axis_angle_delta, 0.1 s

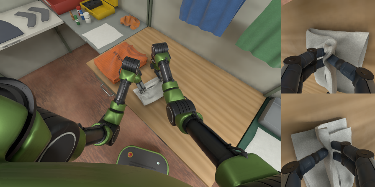R 630 18 865, -23 -38 -90, -65 -63 43, 4, tips 0 -8 142, 12 12 146, -12 13 146. L 510 119 864, -17 -43 -89, 71 57 -41, 0, tips 0 7 142, 12 -9 145, -12 -9 145. Base. Head 15 60. Camera 99 18 1557, 48 13 -87, 26 -97 0

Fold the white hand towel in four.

right position: 0.9 1.0 -1.3; rotation: -0.92 0.39 0.00 2.6; gripper: 0.0; thumb: 0.0 1.0 -0.5; index: 0.0 -1.2 -0.6; middle: 0.0 -1.3 -0.6
left position: 0.9 1.0 -1.3; rotation: -0.77 0.61 -0.19 2.6; gripper: 0.0; thumb: 0.0 -1.1 -0.5; index: 0.0 1.1 -0.5; middle: 0.0 1.1 -0.5
base: 0.0 0.0 0.0
head: -0.1 0.0
